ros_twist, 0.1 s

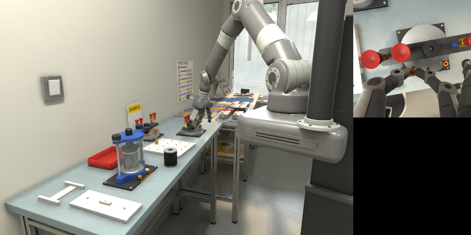R 624 -231 929, 27 2 -96, 13 -99 2, 10, tips 0 -17 176, 30 111 168, 0 16 178, -30 110 167. Base. Camera -173 772 1257, 67 -71 -22, -73 -69 -3

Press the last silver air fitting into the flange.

twist: {linear: {x: 0.003, y: -0.009, z: -0.013}, angular: {x: 0.00, y: 0.00, z: 0.00}}
gripper: {position: 0.000}
thumb: {thumb_x: 0.000, thumb_y: 0.000, thumb_z: 0.000}
index: {index_x: 0.000, index_y: 0.000, index_z: 0.000}
middle: {middle_x: 0.000, middle_y: 0.000, middle_z: 0.000}
ring: {ring_x: 0.000, ring_y: 0.000, ring_z: 0.000}
cmd_vel: {linear: {x: 0.000, y: 0.000}, angular: {z: 0.00}}
